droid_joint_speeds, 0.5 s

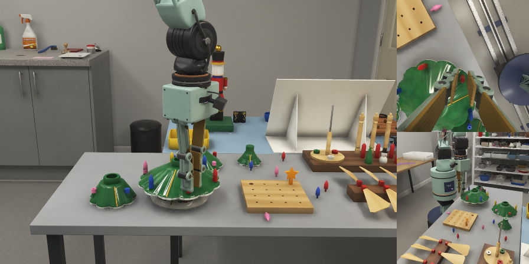R joints 13 28 127 0 25 76, 600 -133 100, 0 0 -100, -100 -2 0, 22. Torso joints 16. Base. Camera -134 -677 513, 78 55 -30, 58 -81 1

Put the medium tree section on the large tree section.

[-0.04, -0.08, -0.09, 0.00, 0.17, -0.07, 0.65, 0.000, 0.000, 0.000, 0.000]
